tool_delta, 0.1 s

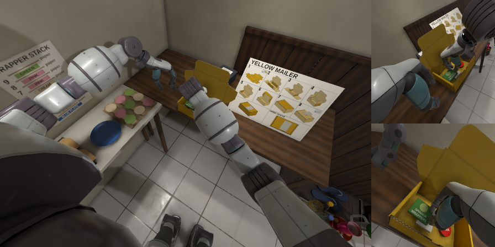R 67 670 568, 0 100 -1, 53 1 85, 12, tips 22 42 153, 30 74 155, 5 74 155. L -106 567 619, 9 98 -15, -88 0 -47, 38, tips 22 -29 153, 30 -87 154, 6 -87 154. Base. Camera 1521, 0 84 54, 100 0 0

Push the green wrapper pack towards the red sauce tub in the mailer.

R499500502501499501501t500500500i501502501m500500500 L500500500500500500499t500500500i500500500m500501500 B500500500
